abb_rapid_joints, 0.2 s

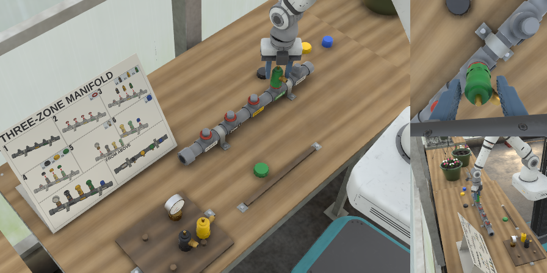R joints 2 36 116 0 28 46, 529 -15 115, -1 0 -100, -74 -67 0, 46. Torso joints 590. Base. Camera -47 947 1228, 41 -46 -79, -75 -67 0
MoveAbsJ [1.9,36.1,116.4,0.3,27.8,45.7], vmax, fine, tool0;
g_MoveTo 45.5;
Set_torso [589.9];
Set_base [0.0,0.0,0.0];

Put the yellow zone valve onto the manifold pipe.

MoveAbsJ [1.7,32.7,116.4,0.2,31.2,45.0], vmax, fine, tool0;
Set_base [-0.2,0.0,0.0];
